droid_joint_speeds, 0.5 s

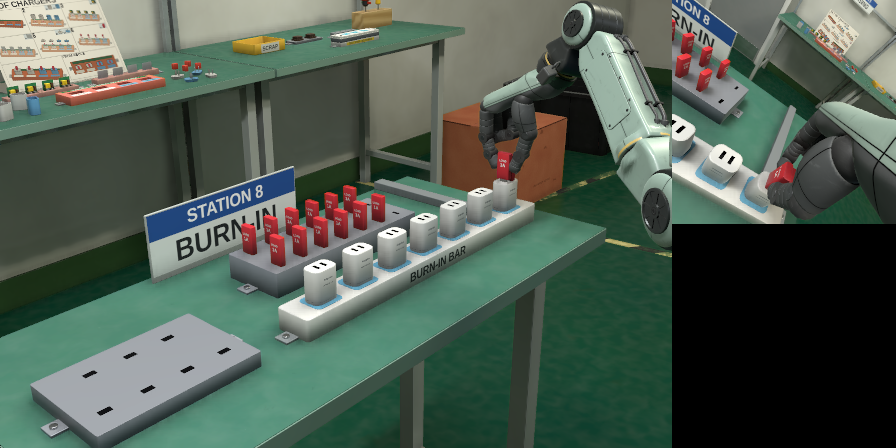R joints 54 4 123 20 -95 -25, 417 -317 120, 2 1 -100, 93 -36 1, 8, tips 19 37 148, 21 74 150, 9 54 76, -13 51 67. Torso joints 677. Camera 119 976 540, 40 -84 -38, -91 -42 -3

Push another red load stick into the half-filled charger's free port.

[0.00, -0.03, -0.05, 0.00, 0.07, -0.03, 1.00, 0.002, 0.002, 0.000, 0.000, 0.000, 0.000, 0.000, 0.000, 0.000, 0.000, 0.000, 0.000, 0.000]
